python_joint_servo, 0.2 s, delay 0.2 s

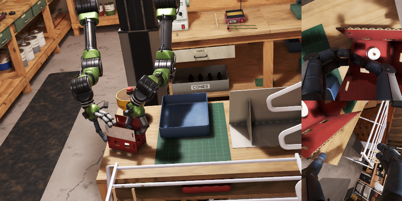R joints -12 40 68 9 -95 -41, 767 25 146, 49 66 -56, 30 48 83, 113, tips 0 -67 145, 12 63 147, -12 63 147. L joints -3 30 80 37 -99 77, 697 130 79, 36 1 -93, -29 -95 -12, 0, tips 0 6 129, 12 -10 127, -12 -7 129. Torso joints 630. Base. Camera 2152 609 1078, -85 -23 -48, -19 97 -13
right.servo_j([-0.217, 0.706, 1.181, 0.156, -1.654, -0.712])
right.gripper.move(0.113)
right.move_thumb(0.000, -0.067, 0.145)
right.move_index(0.012, 0.063, 0.147)
right.move_middle(-0.012, 0.063, 0.147)
left.servo_j([-0.047, 0.525, 1.393, 0.651, -1.733, 1.341])
left.gripper.move(0.000)
left.move_thumb(0.000, 0.006, 0.129)
left.move_index(0.012, -0.010, 0.127)
left.move_middle(-0.012, -0.007, 0.129)
torso.move(0.630)
base.move(0.000, 0.000, 0.000)

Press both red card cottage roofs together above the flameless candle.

right.servo_j([-0.222, 0.744, 1.241, 0.047, -1.695, -1.124])
right.gripper.move(0.111)
right.move_thumb(0.000, -0.064, 0.145)
left.servo_j([-0.046, 0.524, 1.385, 0.650, -1.726, 1.339])
left.move_thumb(0.000, 0.001, 0.128)
left.move_index(0.012, -0.007, 0.126)
left.move_middle(-0.012, 0.004, 0.123)
